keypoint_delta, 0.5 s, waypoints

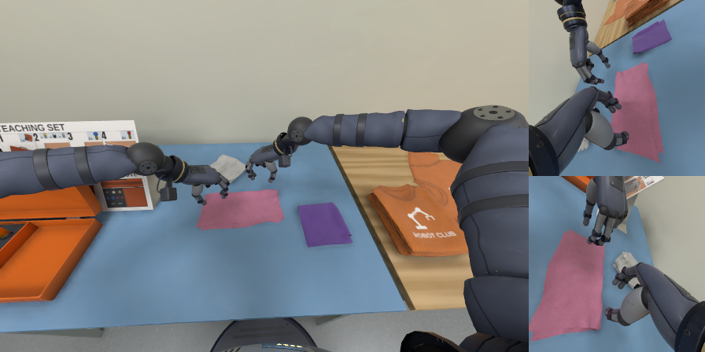R -9 442 422, -1 100 0, -95 -1 31, 46, tips 15 17 124, 24 77 125, 7 77 125, -10 40 66, -22 39 59. L -159 443 336, 0 100 1, -86 1 -51, 46, tips 15 -17 124, 24 -77 126, 6 -78 125, -10 -40 66, -22 -39 60. Base. Head -3 46. Camera 532, 0 72 70, 100 0 0

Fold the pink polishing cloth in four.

R425542486496501524499500475t500500500i500500500m500500500r500500500l500500500 L578542475491500523518499471t500500500i500500500m500500500r500501500l500500500 B500500500
